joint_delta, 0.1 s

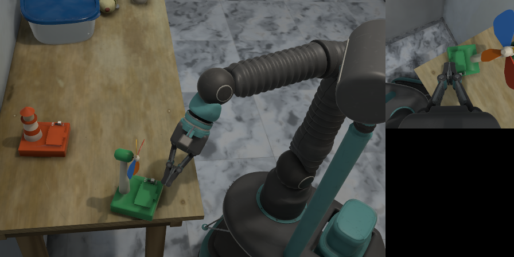R joints -62 -10 102 17 57 -53, 232 446 87, 3 57 -82, 94 27 22, 0. Torso joints 155. Camera -97 924 867, 35 -59 -72, -80 -60 10

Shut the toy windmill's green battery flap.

R426500451373590610540
